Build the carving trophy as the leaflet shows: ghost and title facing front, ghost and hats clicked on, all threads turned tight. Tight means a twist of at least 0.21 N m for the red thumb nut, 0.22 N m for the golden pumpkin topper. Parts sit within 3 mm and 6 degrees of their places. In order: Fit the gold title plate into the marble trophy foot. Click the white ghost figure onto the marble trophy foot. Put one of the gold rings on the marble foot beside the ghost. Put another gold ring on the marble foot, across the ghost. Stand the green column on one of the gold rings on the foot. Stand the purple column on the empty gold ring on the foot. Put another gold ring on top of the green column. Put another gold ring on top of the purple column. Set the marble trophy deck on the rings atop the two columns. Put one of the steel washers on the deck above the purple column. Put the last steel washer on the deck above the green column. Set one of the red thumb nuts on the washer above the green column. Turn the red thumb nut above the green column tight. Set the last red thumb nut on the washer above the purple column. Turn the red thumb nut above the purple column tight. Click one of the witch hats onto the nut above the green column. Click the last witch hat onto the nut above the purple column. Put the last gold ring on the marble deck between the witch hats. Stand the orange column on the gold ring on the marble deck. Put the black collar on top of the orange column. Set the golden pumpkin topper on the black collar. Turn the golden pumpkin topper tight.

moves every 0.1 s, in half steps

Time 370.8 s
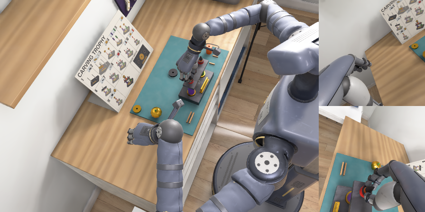C562 R496784430505600497426502433012t515533624i524561625m507560625r490542556l478542551e582747480 L458738341500600500591500458096t515512623i521394624m504394625r487393622l472396602e480717254

Rt500496500i500505500m500505500
Rt500494500i500506500m500506500r500500503l500500503
Rt500495500m500505500r500499503l500499503
Rt500496500r500498507l501498506
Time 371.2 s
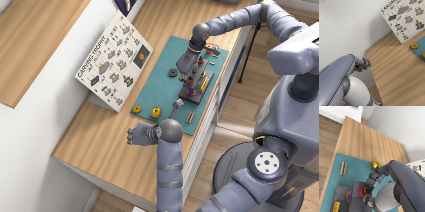C562 R496784430505600497426502433024t515528624i524567626m507566625r490542558l478541553e582747480 L458738341500600500591500458096t515512623i521394624m504394625r487393622l472396602e480717254

R494488504r500500504l500499504
R483470509500502500500r500500503l500500503
R457470517502506500500r500500502l500500502
R424486526502510500500r500500502
